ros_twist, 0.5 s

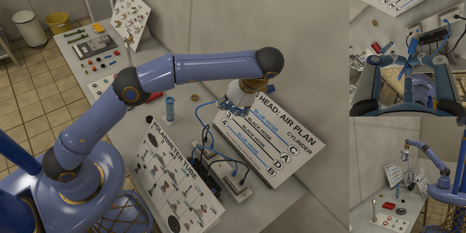R 586 -166 387, 3 26 -96, -83 -53 -17, 6, tips 0 -12 133, 9 6 133, -8 6 132. Base. Camera 156 -432 982, 36 47 -81, 80 -60 0

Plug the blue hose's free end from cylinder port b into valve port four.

twist: {linear: {x: -0.074, y: -0.196, z: -0.044}, angular: {x: 0.25, y: 0.24, z: -1.18}}
gripper: {position: 0.000}
thumb: {thumb_x: 0.000, thumb_y: 0.000, thumb_z: 0.000}
index: {index_x: 0.000, index_y: 0.000, index_z: 0.000}
middle: {middle_x: 0.000, middle_y: 0.000, middle_z: 0.000}
cmd_vel: {linear: {x: 0.000, y: 0.000}, angular: {z: 0.000}}
